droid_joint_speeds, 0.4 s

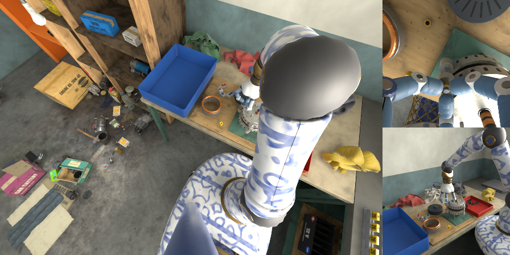R joints -57 24 -44 114 21 51 96, 439 143 140, 0 0 -100, -6 -100 0, 10, tips 0 -13 133, 11 6 134, -11 6 134. Torso joints 510. Base. Camera -8 180 711, 35 19 -91, 48 -88 0

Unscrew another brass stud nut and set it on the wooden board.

[0.29, -0.10, 0.38, 0.00, -0.22, -0.05, -1.31, 1.00, 0.000, 0.014, -0.007, -0.013, -0.008, -0.008, 0.004, -0.004, -0.008, 0.000, 0.000, 0.000, 0.000]
